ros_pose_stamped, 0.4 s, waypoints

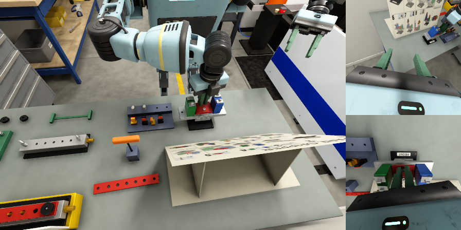R 499 -3 106, 0 -1 -100, -24 97 -1, 8. L 408 338 230, 63 -44 -64, -57 -82 0, 58. Base. Camera 858 -165 566, -56 9 -82, 12 99 2
right_pose: {position: {x: 0.4986, y: -0.0026, z: 0.1063}, orientation: {x: 0.121, y: -0.993, z: 0.006, w: 0.000}}
right_gripper: {position: 0.0083}
left_pose: {position: {x: 0.4081, y: 0.3379, z: 0.2296}, orientation: {x: 0.864, y: -0.269, z: 0.407, w: 0.127}}
left_gripper: {position: 0.0583}
base: {forward: 0.0000, left: 0.0000, turn_left: 0.000}

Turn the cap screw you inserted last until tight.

right_pose: {position: {x: 0.4983, y: -0.0036, z: 0.1063}, orientation: {x: -0.352, y: -0.936, z: 0.007, w: -0.002}}
right_gripper: {position: 0.0000}
left_pose: {position: {x: 0.4081, y: 0.3374, z: 0.2293}, orientation: {x: 0.864, y: -0.269, z: 0.407, w: 0.126}}
base: {forward: -0.0002, left: -0.0002, turn_left: 0.000}
